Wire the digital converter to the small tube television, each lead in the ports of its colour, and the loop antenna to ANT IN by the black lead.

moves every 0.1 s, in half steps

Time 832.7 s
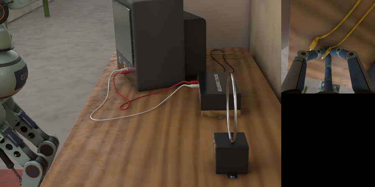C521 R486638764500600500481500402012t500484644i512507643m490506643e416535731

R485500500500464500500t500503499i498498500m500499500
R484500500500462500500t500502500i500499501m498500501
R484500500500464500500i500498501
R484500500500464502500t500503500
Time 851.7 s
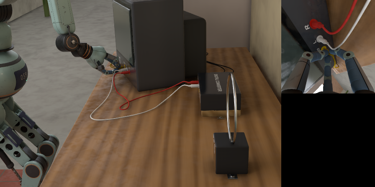C521 R461627674569556546428548549004t500493645i512505647m490504646e399508663

hold
R504502501504500501500
hold
hold
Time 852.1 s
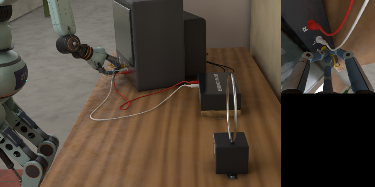C521 R461627674568555548427546551004t500493645i512504647m490504646e400509662

R503498503486500495500
R503496505471500491500
R502496508464500489500
R502498510462500489500
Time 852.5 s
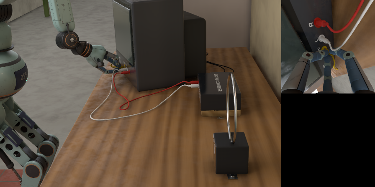C521 R461626675572559537431560540004t500493645i512505647m490503646e399506666

R504498507462500489500
R504498507462500489500
R504498507462500489500
R502500508465500490500
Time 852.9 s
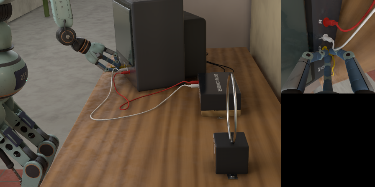C521 R461626676577561520436574521004t500493645i512505647m490503646e399503672

R503500505478500493500
R504500501491500496500
hold
hold
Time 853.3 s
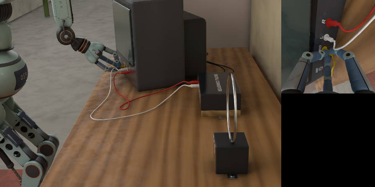C521 R461626676578560515438577516004t500493645i512505647m490503646e400502675

R504500501502500501500
R506500499516500504500
R505500497531500507500
R505502495537500509500
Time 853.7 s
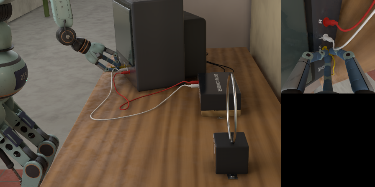C521 R461626676576561524435571526004t500493645i512505647m490504646e399503672

R505504495536500511500
R503504497525500508500t500498500i494499497m504500497
Rt500492501i500502499m498503499
Rt500489502i505505500m494506500
